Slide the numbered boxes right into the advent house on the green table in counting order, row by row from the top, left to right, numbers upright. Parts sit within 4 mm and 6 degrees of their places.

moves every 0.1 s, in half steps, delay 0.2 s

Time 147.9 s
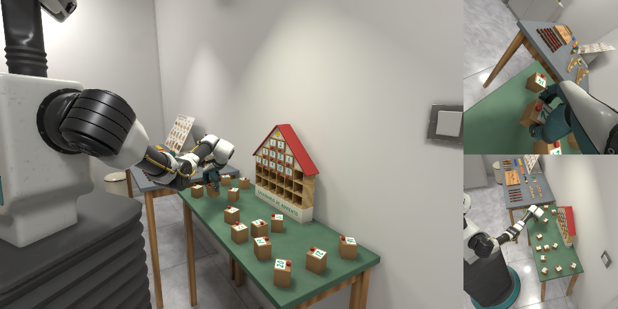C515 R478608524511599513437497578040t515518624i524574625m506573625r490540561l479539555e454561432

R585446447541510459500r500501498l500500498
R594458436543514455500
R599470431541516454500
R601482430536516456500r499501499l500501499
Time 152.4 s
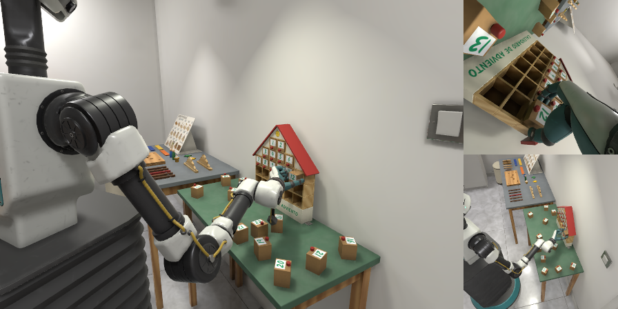C515 R556583476588499547453503588054t515512624i524581625m506581625r490541560l478539554e476590371

R491484464501510498500r500500502
R516484472501508498500m500499500l500500502
R533488490r500500502
R536492507r500500502l500500502
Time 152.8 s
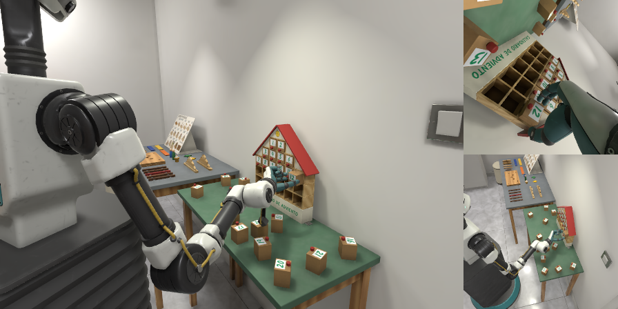C515 R553582469591498540460503591053t515513624i524581625m506581625r490541563l478539557e471592366

R531494513500500500500r500500502
R523496512r500500502
R516494509
R509494504
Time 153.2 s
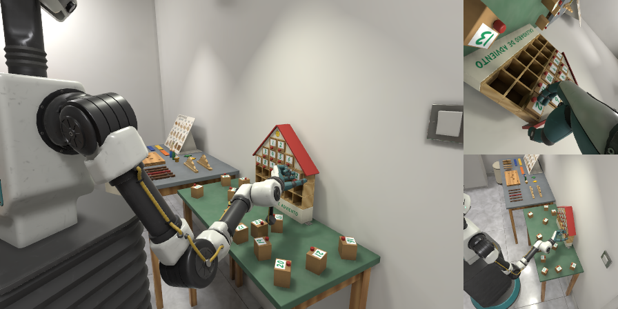C515 R559581470592498540460503592053t515513624i524581625m506581625r490541565l478539559e474591368

hold
hold
R493496497
R483496493i500500501
